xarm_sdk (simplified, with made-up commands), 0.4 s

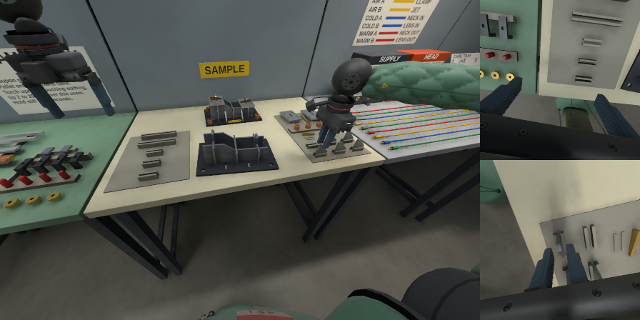R 547 -373 61, 0 0 -100, 100 7 0, 20. L 571 311 214, 0 0 -100, -4 -100 0, 110. Camera 141 -13 389, 74 -12 -67, -16 -99 0
right.set_servo_cartesian([547.1, -373.0, 60.9, -180.0, 0.1, 93.9])
right.set_gripper_position(154)
left.set_servo_cartesian([571.5, 310.8, 213.7, -179.9, 0.0, -2.6])
left.set_gripper_position(850)

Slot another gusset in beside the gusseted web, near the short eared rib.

right.set_servo_cartesian([547.2, -373.4, 47.7, -179.9, 0.0, 93.5])
left.set_servo_cartesian([571.6, 310.6, 213.6, -180.0, 0.1, -2.6])
